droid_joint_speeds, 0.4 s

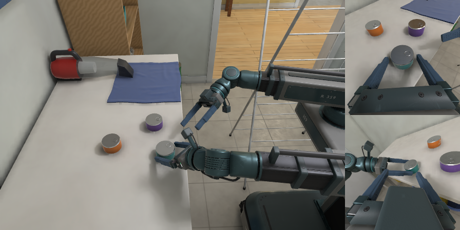R joints 15 11 11 70 -63 -46, 616 -115 92, 66 69 -31, 48 -70 -53, 80. L joints -8 52 69 42 -51 125, 698 -49 28, 55 -60 -58, -74 -67 0, 80. Torso joints 497. Camera 685 460 696, -1 -72 -70, -100 3 -2

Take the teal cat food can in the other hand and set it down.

[0.00, 0.000, 0.000, 0.00, 0.00, 0.00, 0.00, -0.03, 0.014, 0.014, -0.05, -0.02, 0.04, 0.53, 0.000]
